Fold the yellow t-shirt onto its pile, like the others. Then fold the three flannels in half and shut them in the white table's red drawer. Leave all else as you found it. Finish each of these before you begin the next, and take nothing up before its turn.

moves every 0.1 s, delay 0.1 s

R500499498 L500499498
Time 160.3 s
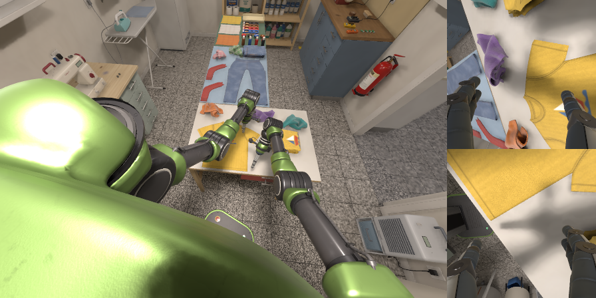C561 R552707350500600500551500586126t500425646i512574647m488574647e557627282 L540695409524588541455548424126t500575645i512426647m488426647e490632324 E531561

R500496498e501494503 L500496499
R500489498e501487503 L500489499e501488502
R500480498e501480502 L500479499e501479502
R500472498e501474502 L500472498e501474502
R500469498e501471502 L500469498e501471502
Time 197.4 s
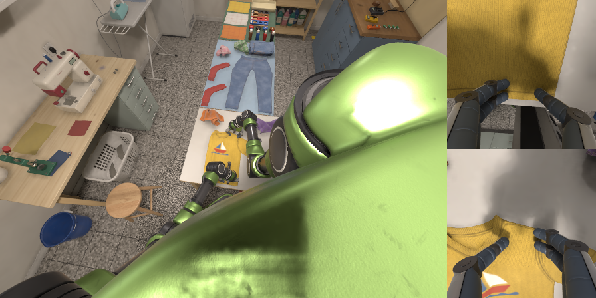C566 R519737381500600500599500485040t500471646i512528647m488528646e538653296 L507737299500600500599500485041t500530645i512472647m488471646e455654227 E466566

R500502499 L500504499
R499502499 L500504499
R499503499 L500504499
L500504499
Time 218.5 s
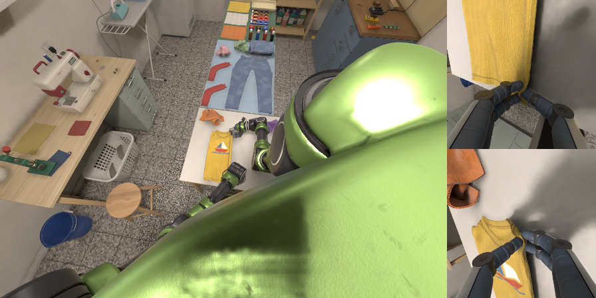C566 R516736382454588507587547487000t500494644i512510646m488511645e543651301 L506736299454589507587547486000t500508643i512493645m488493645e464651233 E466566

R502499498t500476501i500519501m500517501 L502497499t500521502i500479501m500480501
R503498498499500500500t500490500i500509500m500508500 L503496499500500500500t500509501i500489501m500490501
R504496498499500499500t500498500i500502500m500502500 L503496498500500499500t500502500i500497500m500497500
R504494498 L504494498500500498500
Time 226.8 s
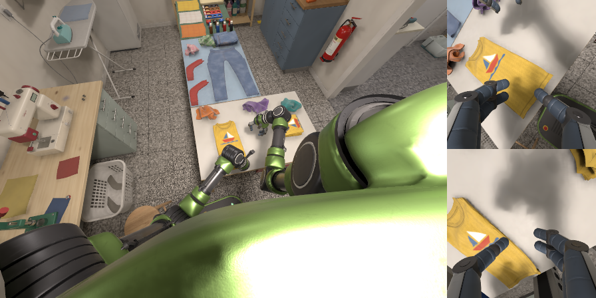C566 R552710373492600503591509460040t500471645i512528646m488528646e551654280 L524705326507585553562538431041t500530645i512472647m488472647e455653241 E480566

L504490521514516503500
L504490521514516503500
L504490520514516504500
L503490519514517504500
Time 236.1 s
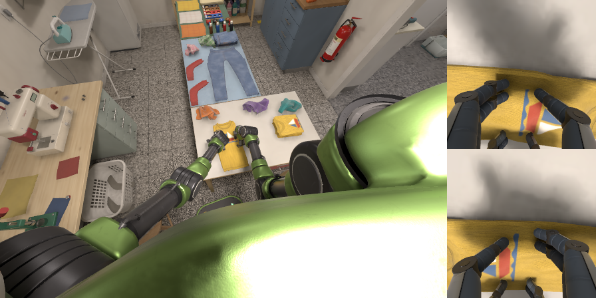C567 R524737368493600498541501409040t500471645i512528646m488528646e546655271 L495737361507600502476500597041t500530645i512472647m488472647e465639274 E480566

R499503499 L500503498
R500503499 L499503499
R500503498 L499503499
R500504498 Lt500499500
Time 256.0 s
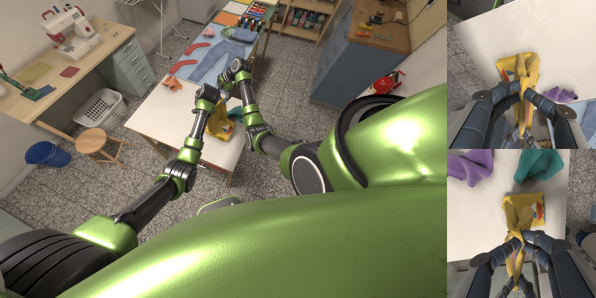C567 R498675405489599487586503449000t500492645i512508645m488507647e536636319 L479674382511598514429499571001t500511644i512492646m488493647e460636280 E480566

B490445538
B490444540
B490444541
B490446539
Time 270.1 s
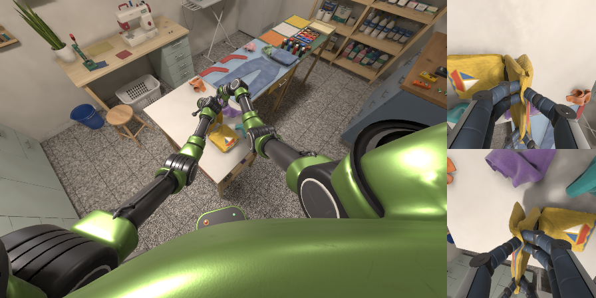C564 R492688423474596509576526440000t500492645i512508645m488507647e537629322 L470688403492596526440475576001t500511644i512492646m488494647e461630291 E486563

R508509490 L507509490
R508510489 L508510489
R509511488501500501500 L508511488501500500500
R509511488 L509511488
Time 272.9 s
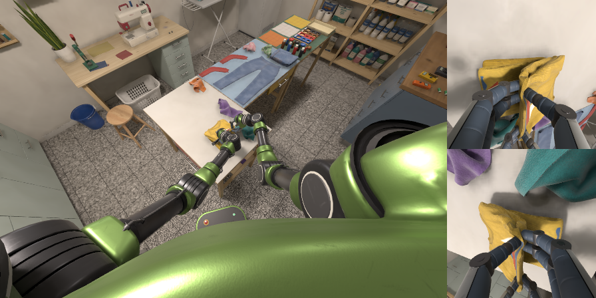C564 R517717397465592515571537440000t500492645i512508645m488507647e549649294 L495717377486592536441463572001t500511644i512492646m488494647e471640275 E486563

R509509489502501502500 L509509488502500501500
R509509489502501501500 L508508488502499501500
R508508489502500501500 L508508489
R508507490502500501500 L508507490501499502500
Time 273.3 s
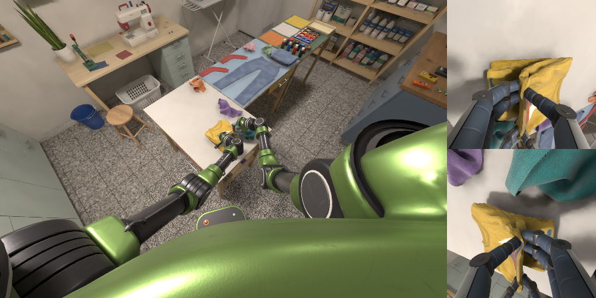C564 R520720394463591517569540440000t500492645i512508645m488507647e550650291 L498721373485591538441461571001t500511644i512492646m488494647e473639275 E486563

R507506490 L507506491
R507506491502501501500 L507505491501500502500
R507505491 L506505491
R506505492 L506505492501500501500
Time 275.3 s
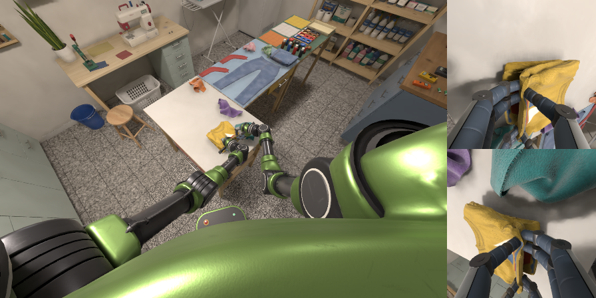C564 R524725389461590520568543441000t500492645i512507645m488507647e552652286 L503725368481590539441458569001t500511644i512492646m488494647e479636276 E486563

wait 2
R500500498501500500500 L499500498501500501500
R501502497502500501500 L500502497502500501500
R502504496502500502500 L501504496503501502500
R503506496503501502500 L502505495503501502500
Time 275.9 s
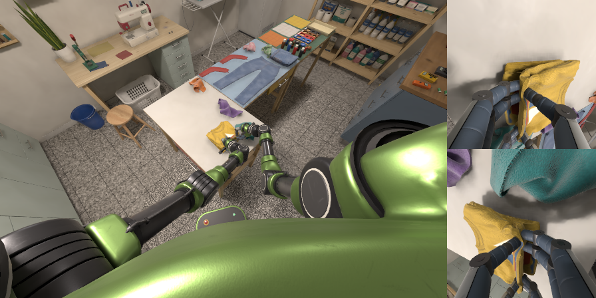C564 R524725389461589521568544441000t500492645i512507645m488507647e552652286 L503725368480589540442456569001t500511644i512492646m488494647e479635277 E486563

R503505496503501502500 L502505494503500502500
R503505497503500502500 L501504494503500502500
hold
hold
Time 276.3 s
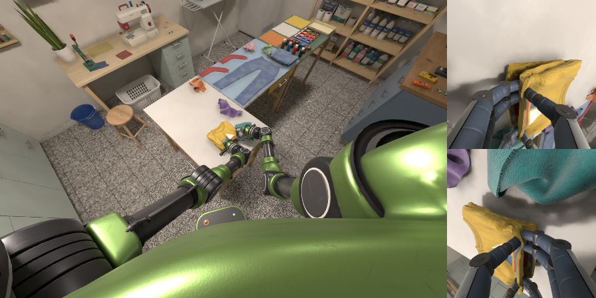C564 R525727388458588524567547442000t500492645i512507645m488507647e552652285 L504727367479588543443453567001t500511644i512492646m488494647e483631280 E486563

hold
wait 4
Ri500483492m500477488 Lt500476487i500519490
R500499498t500515491i500491495m500487492 Lt500485492i500510494m500512493
Rt500495499i500508500m500506498 Lt500503499i500493499m500493498
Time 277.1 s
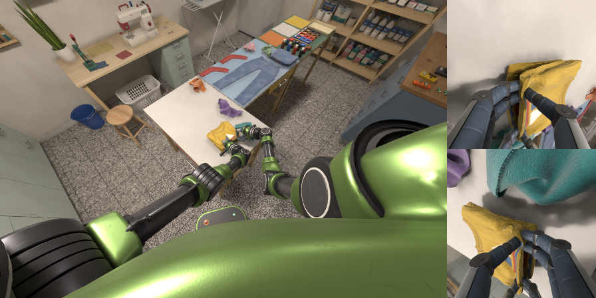C564 R525728388458587524567548443000t500492645i512507645m488507647e552652285 L504727367478587544443452567001t500511644i512492646m488494647e485629281 E486563

Rt500481501i500519501m500520499 L499498497t500516501i500481500m500480499e505492506
R500498498t500478502i500521502m500522500 L500498497499500500500t500520502i500480501m500478500e505492506
R500498498t500480501m500520500 Lt500519502i500483501m500481501e503496503
R501497497t500492500i500507500m500509500 L501498497t500508501i500493501m500492501e498504497
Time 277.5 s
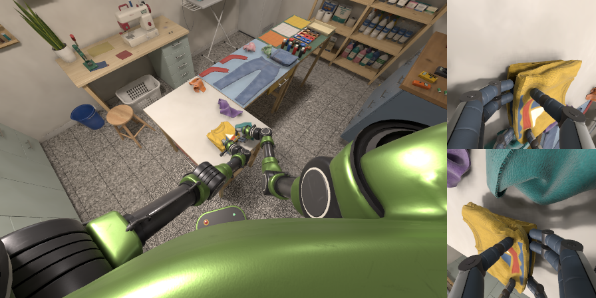C564 R526728388458587524567548443032t500475646i512524646m488524646e552652285 L504728367478587543443452567032t500526645i512476646m488476646e486628282 E486563

R501496497499500500500i500502500m500502500 L501497497t500501500i500498500e494511492
R502494496t500501500 L501495496m500501500e490517486
R503493495 L501492495
R504491494499500499500 L502490494499500499500
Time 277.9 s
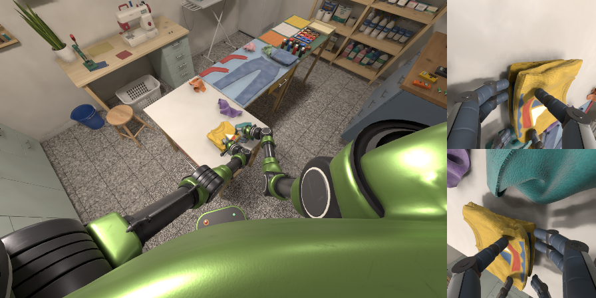C564 R526726387458588524566548442041t500470645i512528647m488529646e552652284 L504727366478588543443453568041t500530646i512472647m488471647e484631279 E486563

R504490494 L503488493
R505487495498500498500 L503487492498500498500
R506485495497501497500 L503485491498500498500
R507482495497500496500 L502482490497500497500
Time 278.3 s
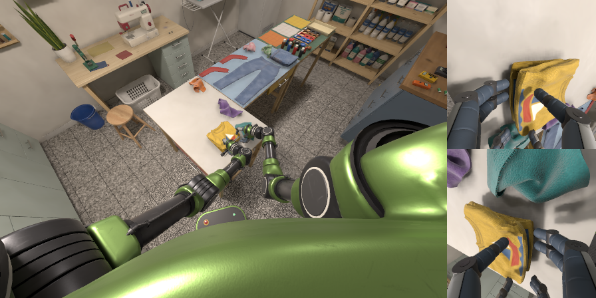C564 R528723386459588523567546442041t500471645i512528647m488528646e553653282 L506724365479589541443455568041t500529645i512472646m488472647e480637273 E486563

R508481495496500496500 L502480490496500496500
R508479496496500496500 L501479490496500496500
R508478498496500496500 L500478490496500496500
R508478499497500496500 L499478491496500497500
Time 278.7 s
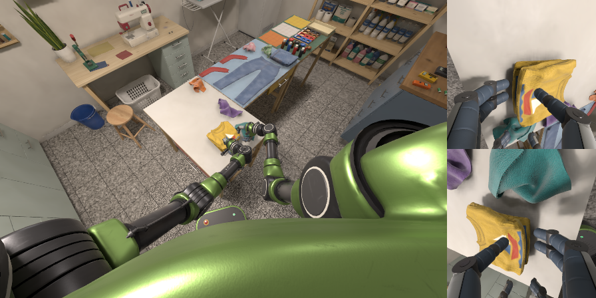C564 R531718385463591519569540440041t500471645i512528647m488528646e552654280 L507718362483591538441460570041t500529645i512472646m488472647e475643267 E486563

R508478501497500496500 L498478491496500497500
R507478502497500496500 L497479492496499497500
R507479503497501496500 L496479492496499498500
R507479503498501496500 L495480492496499498500
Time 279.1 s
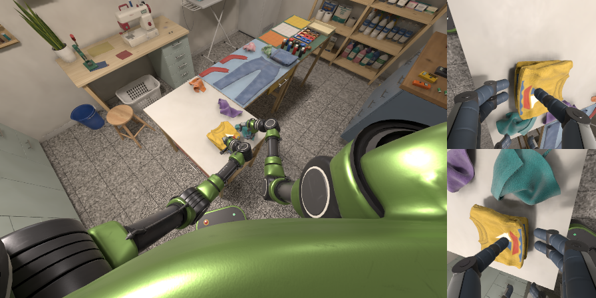C564 R534711385467593516570535438041t500471645i512528647m488528646e553654280 L506711359486593534439465571041t500529645i512472646m488472647e471646263 E486563

R507480504498501496500 L495480492496500498500
R508481504498500497500 L494481492497500498500
R508482504498500497500 L494482492497500498500
R507483504498500497500 L494484493497500499500
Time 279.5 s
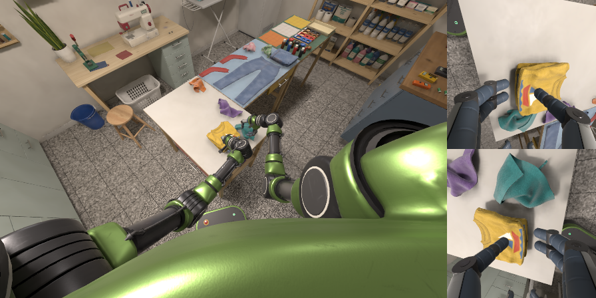C564 R536705387471595514571531437041t500471645i512528647m488528646e553653282 L505705357488595530439469573041t500529645i512472646m488472647e468647261 E486563

R506484505 L495484494497499499500
R505485505499500497500 L495485494497499499500
R505487504 L495487495
R503491502499500498500 L496491496499500499500
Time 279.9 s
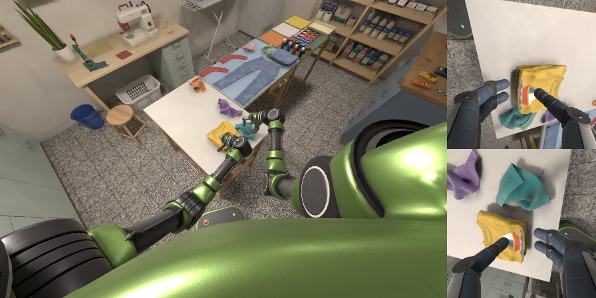C564 R538700388474596512572528436041t500471645i512528647m488528646e553652284 L503700355489596526438473573041t500529645i512472646m488472647e467648260 E486563

hold
hold
R500498499
hold
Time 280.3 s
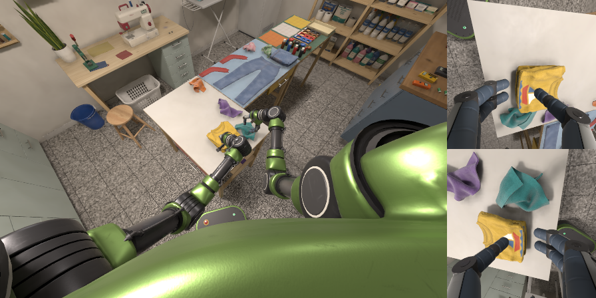C564 R539699389475596511572527436041t500471645i512528647m488528646e554652286 L503699355489596526438473573041t500529645i512472646m488472647e466649259 E486563

hold
R499501499 L500502499
R499507499e500508501 L500508499e501508501
R499517499e500517501 L500517499e501517501
R499526499e500525501 L499526499e500525501
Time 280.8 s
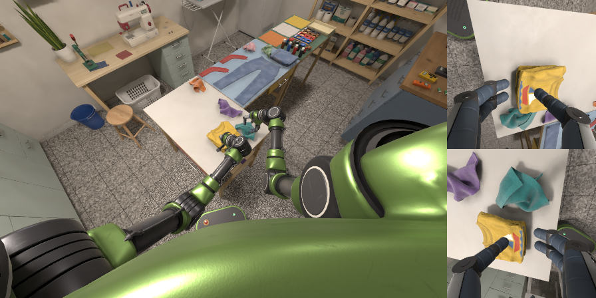C564 R539699389475596511572527436041t500471645i512528647m488528646e554651286 L503699355489596526438473573041t500529645i512472646m488472647e466648259 E486563

R499532499e500528501 L499532499e500528501
R499532499e500529501 L499532499e500528501
R499530498e500528501 L499530498e500528501
R500526498e500528501 L499526498e500527501
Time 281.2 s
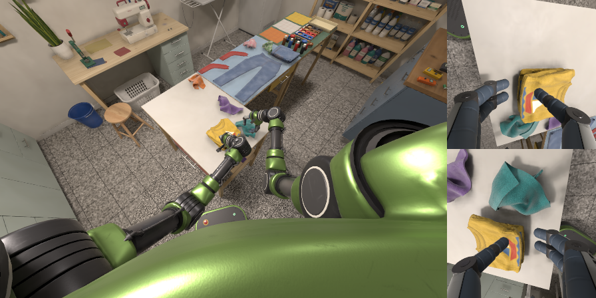C564 R539700389475596511572527436041t500471645i512528647m488528646e554651286 L503700355489596526437473573041t500529645i512472646m488472647e466647259 E486563

R500518498e500526501 L499519498e500526501
hold
R499503499
hold
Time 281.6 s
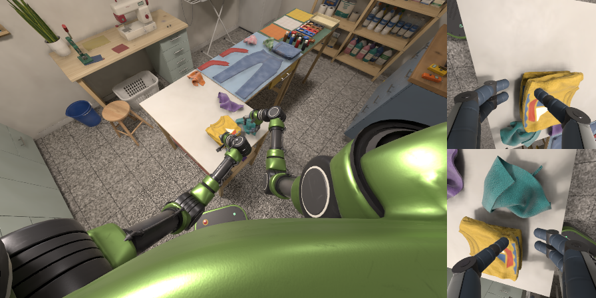C564 R539699389475596511572527436041t500471645i512528647m488528646e554652286 L503699355489596526438473573041t500529645i512472646m488472647e466648259 E486563

hold
hold
R496499501500501499500 L495499501499500499500
R493498503500501498500 L490497503499500498500
R489497506499501497500 L484496506498501497500
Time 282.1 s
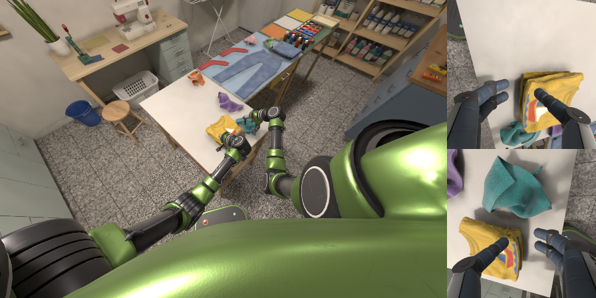C564 R539699389475596511572526436041t500471645i512528647m488528646e553652286 L502699355490596525437474574041t500529645i512472646m488472647e466649259 E486563

R487497508499502496500 L480495507498501497500
R485497509499502495500 L477495509497501497500
R483497509499502495500 L475494510497501496500
R481497510498502494500 L473494510496501496500
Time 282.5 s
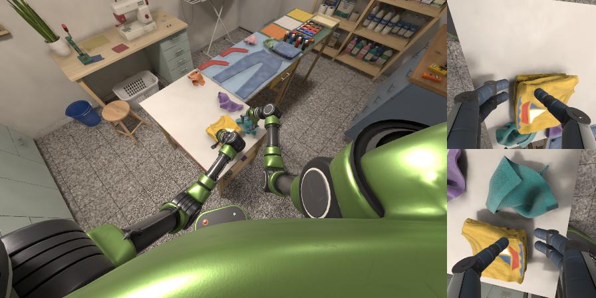C564 R535698392480597511572522434041t500471645i512528647m488528646e552651288 L496697358493597523437478575041t500529645i512472646m488472647e463649260 E486563

R481498512498502494500 L472493510496501496500
R479498513498503494500 L471493511496501496500
R478498514499503494500 L470493512497501495500
R477498515499503493500 L471494511497501495500
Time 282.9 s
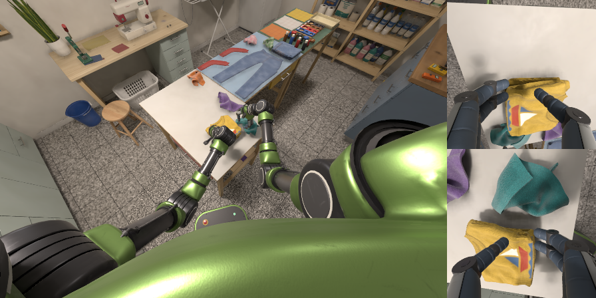C564 R529698396486599509572516432041t500471645i512528647m488528646e550650292 L488695361498598518437485576041t500529645i512472646m488472647e460649261 E486563

R476499515498502493500 L472494510497501495500
R474500516498502494500 L474494510497501496500
R473501518497502496500 L476494509497500496500
R473503519497502496500 L479495508497500497500
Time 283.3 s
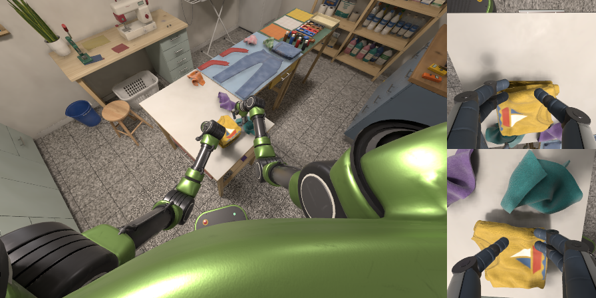C564 R522698401494600507571509430041t500471645i512528647m488528646e547647298 L479694365504599515438491578041t500529645i512472646m488472647e457649263 E486563

R473504519497502497500 L482495506
R474506517497501497500 L488496504499501498500
R477507515497501497500
R481508512497501497500
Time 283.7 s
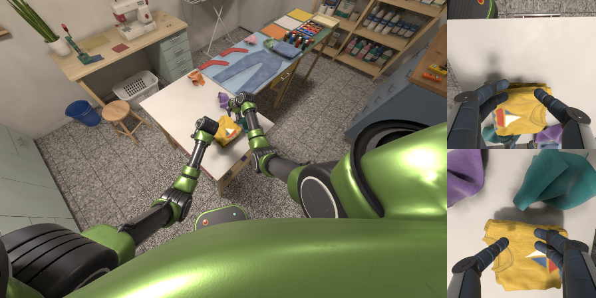C564 R514700407497600503570504428041t500471645i512528647m488528646e542642306 L474693367506599512438494578041t500529645i512472646m488472647e455649264 E486563

R485509509 L499499499500500500500
R489512506499501498500
R493516504
R496518502
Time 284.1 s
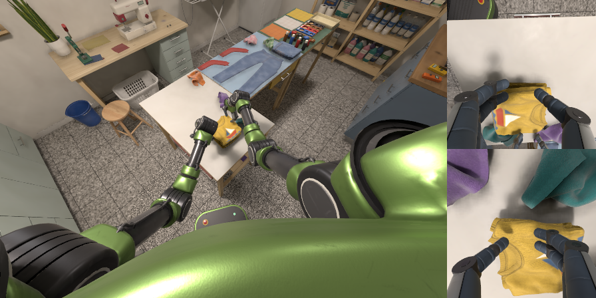C564 R509703411500600500569500428041t500471645i512528647m488528646e539637313 L474692367507599512438495578041t500529645i512472646m488472647e455649264 E486563

R497518501
R498513499
hold
hold
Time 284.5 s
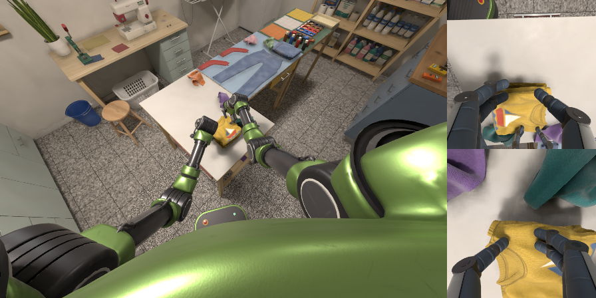C564 R508709411500600500569500427041t500471645i512528647m488528646e538636315 L474692367507599512438495578041t500529645i512472646m488472647e455649264 E486563

hold
hold
hold
hold
L500500499
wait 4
R500500499
hold
